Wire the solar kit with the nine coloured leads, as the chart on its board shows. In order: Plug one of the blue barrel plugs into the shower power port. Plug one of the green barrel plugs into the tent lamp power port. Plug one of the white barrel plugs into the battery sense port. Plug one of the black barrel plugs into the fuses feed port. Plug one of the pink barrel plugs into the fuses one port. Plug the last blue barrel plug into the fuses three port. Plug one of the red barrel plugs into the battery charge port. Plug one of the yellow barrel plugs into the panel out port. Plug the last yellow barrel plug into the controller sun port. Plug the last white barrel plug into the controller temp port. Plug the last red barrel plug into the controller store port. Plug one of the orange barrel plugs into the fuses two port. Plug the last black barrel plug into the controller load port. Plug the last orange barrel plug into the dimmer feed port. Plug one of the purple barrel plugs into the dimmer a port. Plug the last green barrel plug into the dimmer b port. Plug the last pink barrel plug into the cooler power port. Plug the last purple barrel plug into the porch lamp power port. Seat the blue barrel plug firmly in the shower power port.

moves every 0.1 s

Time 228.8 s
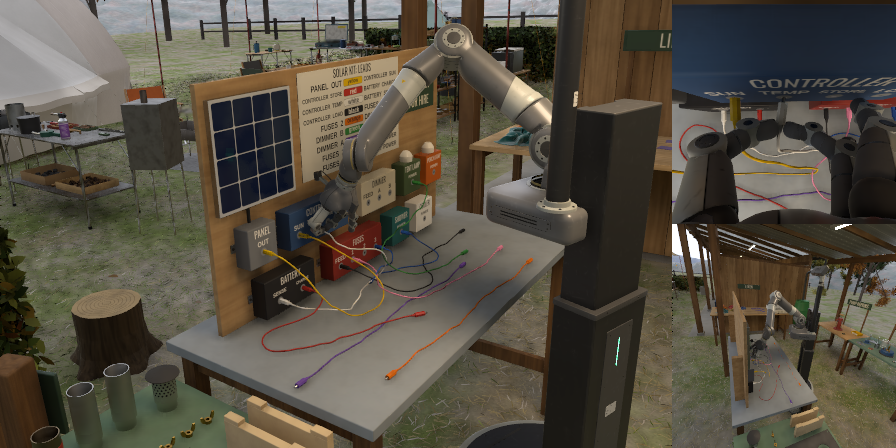C520 R482659683462587533566501575004t500481660i530595676m500509660r470598675e575534693

R500499511
R499499511
hold
R499500509
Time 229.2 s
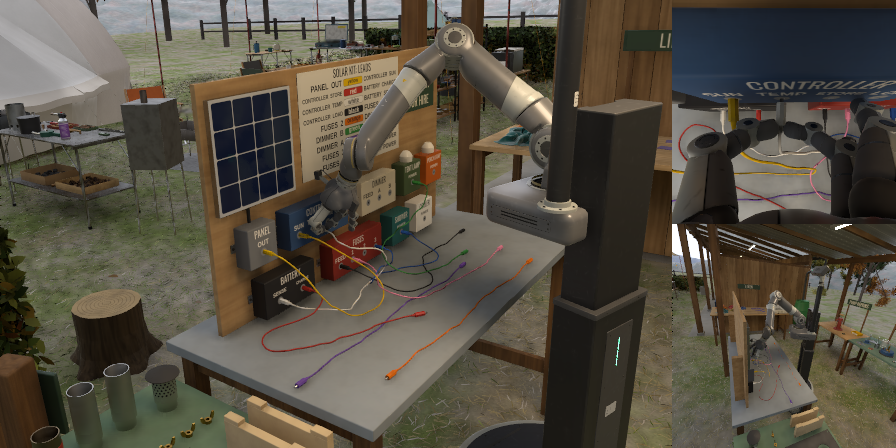C520 R482658684462587532566501575005t500481660i530595676m500509661r470598675e576534693

R500500508
R501500507
R501501506503501503500
R501501505506501506500
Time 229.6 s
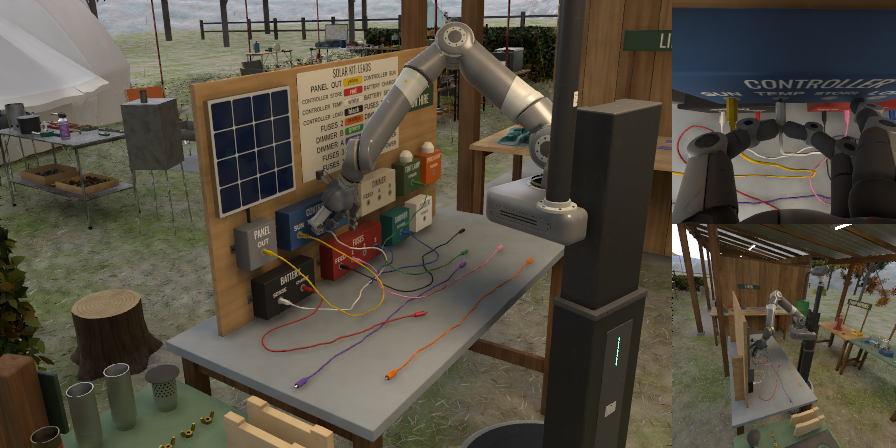C520 R482658684459585535565500576005t500481660i530595676m500510662r470598675e576533692

R500501505507501507500i500499500m500470476
R500501505507501507500e496501497
R500500505506500507500
R499500504506500507500
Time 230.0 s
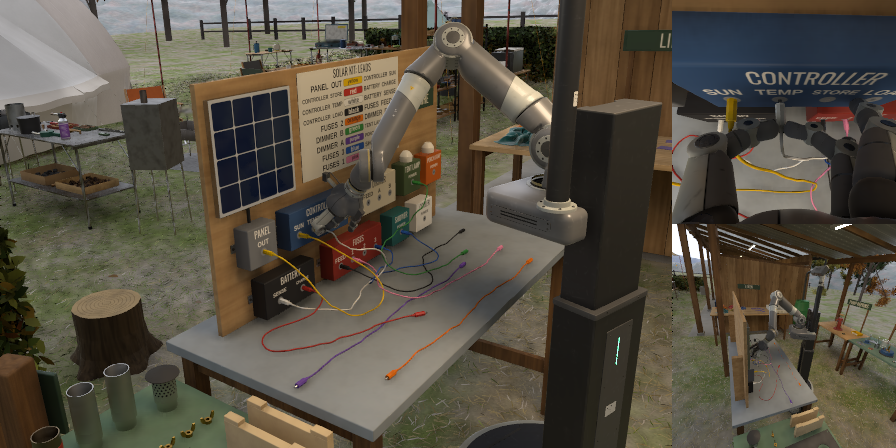C520 R482658684450576542565500576005t500482660i530594676m500510662r470598675e574533690

R499501504507500507500
R499501504507500507500
R499501504506500507500
R499501504506500508500
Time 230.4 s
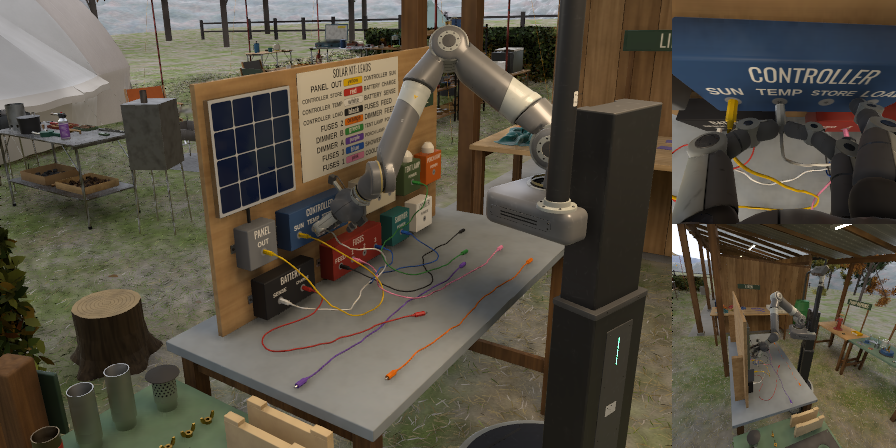C520 R482659685442566548564500577005t500482660i530594676m500510662r470598675e571535689

R499501503506500508500
R498500503507500508500
R499501503509500510500
R498501503511500512500
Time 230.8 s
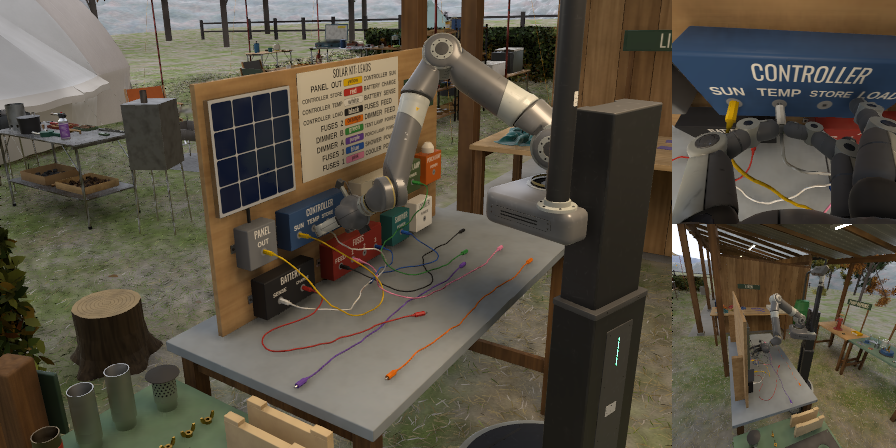C520 R482659685434552554563500578005t500482659i530594676m500510662r470598675e567539687

R496501504508500509500t500521486m500469474
R494499506
R492499508
R491499509
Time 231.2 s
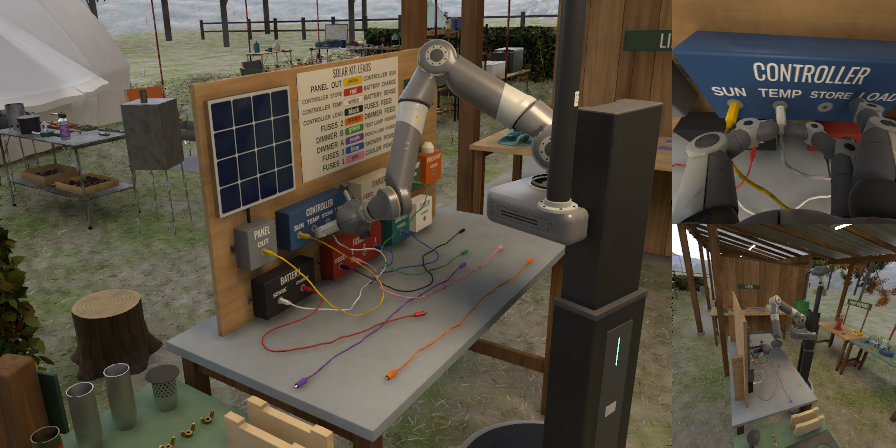C520 R482659685431546556563500578005t500482659i530594676m500510661r470598675e563543686

R490499509m500469477
R490498510
hold
hold
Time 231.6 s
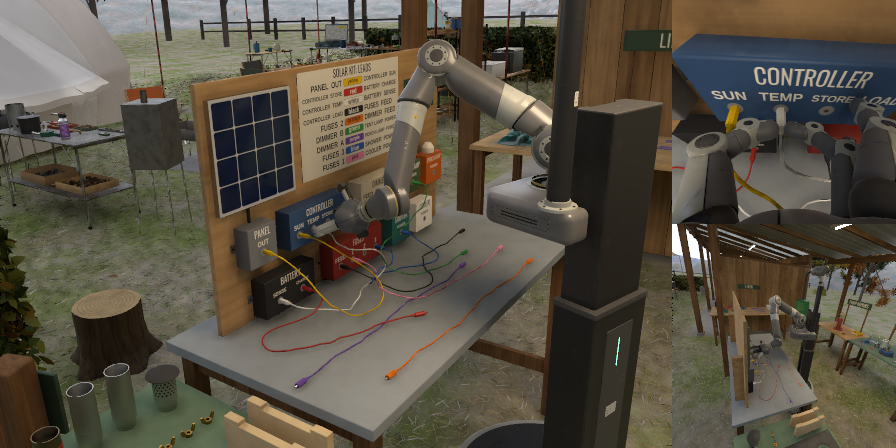C520 R481659686431546556563500578005t500482659i530594676m500510661r470598675e563543686

R494500507500500500500
hold
hold
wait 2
R497500505t500511494m500483490
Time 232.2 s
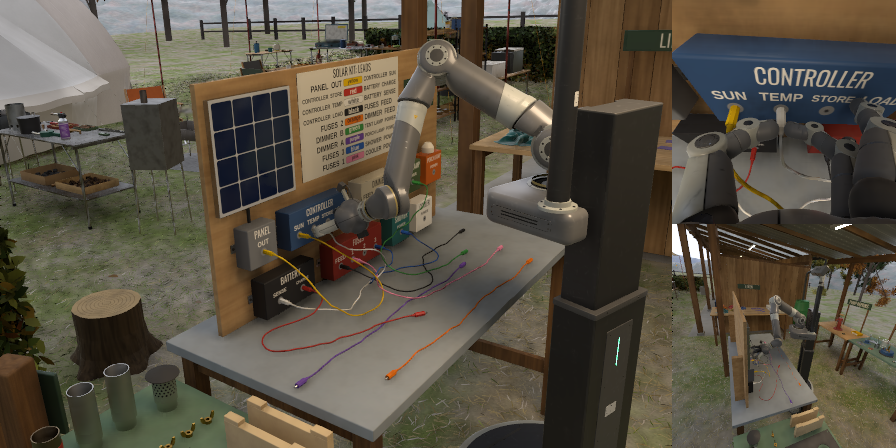C520 R481659686431546556563500578005t500482659i530594676m500510661r470598675e563543686

R500500503t500501500m500499500
R501500503t500498500m500501500
Rt500497500m500503500
R500500502t500496499m500505500
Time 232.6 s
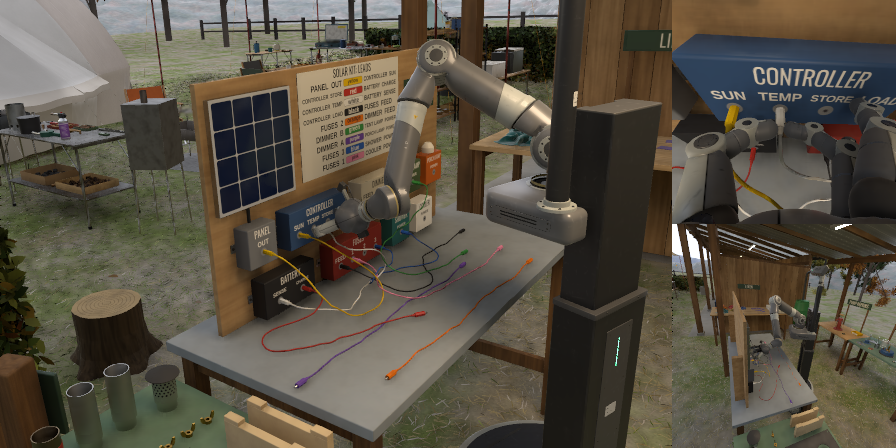C520 R481659686431546556563500578006t500480659i530594676m500510661r470598675e563543686

R500499501t500492500i500508496m500511500r500508496
R502497500i500515492m500509499r500515491
R503495498t500497499i500520489r500515491
R504491497t500502499i500522486r500511492e505494501
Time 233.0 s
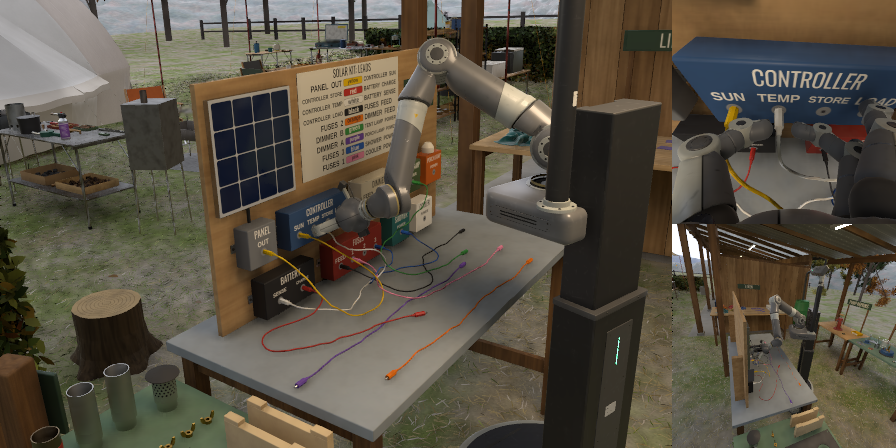C520 R481658686431546556563500578022t500474659i530604671m500519661r470608670e564542686

R506486496i500516488r500510492
R511480493498500497500i500510492r500506495
R515477487495500494500t500502500
R522483483492500490500i500503498
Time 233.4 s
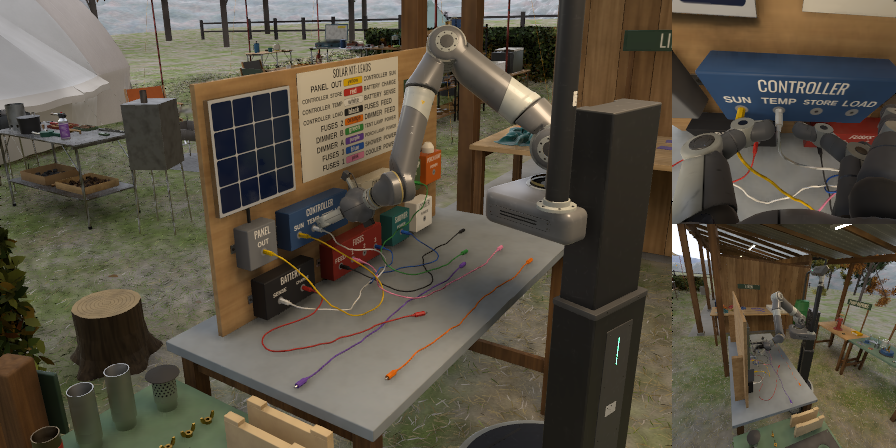C520 R486650682433551554563500578021t500476658i530623658m500521660r470616665e571532684

R526493480489500487500r500505495
R526500480488500486500r500505496e525477496
R524504481488501485500e521483499
R523507482488500485500i500501499r500504497
